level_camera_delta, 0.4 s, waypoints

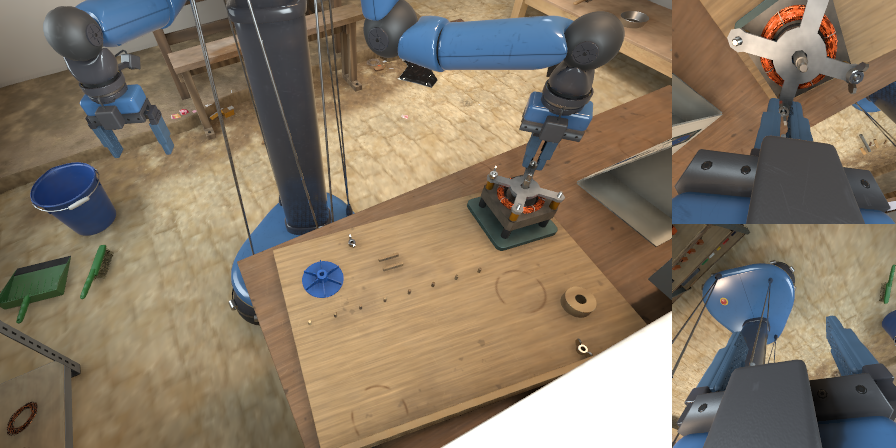R -415 479 586, 0 100 0, -100 0 -3, 94. L 341 511 535, -1 100 0, -92 -1 40, 13. Base. Camera 635, -5 79 62, 100 6 0

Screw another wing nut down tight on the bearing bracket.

R500500500 L501500500499541500497 B500500500
